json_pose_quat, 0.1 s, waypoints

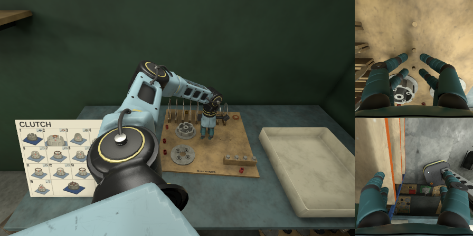R 272 -500 271, -1 0 -100, -95 32 0, 112, tips 19 -66 131, 19 66 131, -19 66 131, -19 -66 131. L 430 541 44, 0 0 -100, -45 -89 0, 22, tips 19 19 131, 19 -20 131, -19 -19 131, -19 19 131. Base. Head 67 42. Camera 84 78 651, 29 69 -66, 92 -39 0
{"right": {"position": [0.272, -0.500, 0.271], "rotation": [0.002, 0.581, -0.814, -0.001], "gripper": 0.112, "thumb": [0.019, -0.066, 0.131], "index": [0.019, 0.066, 0.131], "middle": [-0.019, 0.066, 0.131], "ring": [-0.019, -0.066, 0.131]}, "left": {"position": [0.430, 0.541, 0.044], "rotation": [0.001, 0.973, -0.232, -0.001], "gripper": 0.022, "thumb": [0.019, 0.019, 0.131], "index": [0.019, -0.020, 0.131], "middle": [-0.019, -0.019, 0.131], "ring": [-0.019, 0.019, 0.131]}, "base": [0.000, 0.000, 0.000], "head": [1.174, 0.727]}

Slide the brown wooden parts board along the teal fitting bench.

{"right": {"rotation": [-0.002, 0.581, -0.814, -0.002]}, "left": {"position": [0.431, 0.540, 0.034], "rotation": [0.001, 0.973, -0.231, -0.001], "index": [0.019, -0.019, 0.131]}, "head": [1.167, 0.727]}
